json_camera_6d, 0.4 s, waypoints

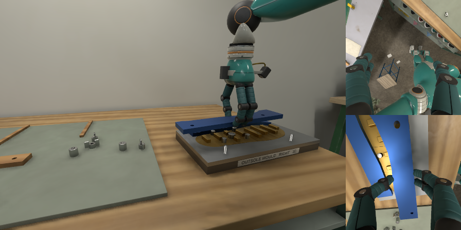R 163 6 445, 1 96 28, 20 28 -94, 39, tips 0 -28 145, 12 27 146, -12 29 147. L -387 -191 -239, 0 96 28, 70 -20 69, 126, tips 0 75 145, 12 -74 147, -12 -74 147. Base. Head -46 16. Camera 1067, 0 -96 -28
{"right": {"position": [0.163, 0.006, 0.445], "rotation": [0.980, -0.064, 0.187, 0.197, 0.275, -0.941], "gripper": 0.039, "thumb": [0.000, -0.028, 0.145], "index": [0.012, 0.027, 0.146], "middle": [-0.012, 0.029, 0.147]}, "left": {"position": [-0.387, -0.191, -0.239], "rotation": [-0.718, -0.195, 0.669, 0.697, -0.202, 0.688], "gripper": 0.126, "thumb": [0.000, 0.075, 0.145], "index": [0.012, -0.074, 0.147], "middle": [-0.012, -0.074, 0.147]}, "base": [0.000, 0.000, 0.000], "head": [-0.799, 0.280]}

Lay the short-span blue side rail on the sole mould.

{"right": {"position": [0.228, 0.016, 0.426], "rotation": [0.977, -0.069, 0.200, 0.211, 0.277, -0.937], "gripper": 0.025, "thumb": [0.000, -0.002, 0.135], "index": [0.012, 0.007, 0.140], "middle": [-0.012, 0.007, 0.140]}, "left": {"position": [-0.388, -0.191, -0.240], "rotation": [-0.717, -0.196, 0.669, 0.697, -0.202, 0.688], "gripper": 0.126, "thumb": [0.000, 0.075, 0.145], "index": [0.012, -0.074, 0.147], "middle": [-0.012, -0.074, 0.147]}, "base": [0.000, 0.000, 0.000], "head": [-0.799, 0.280]}
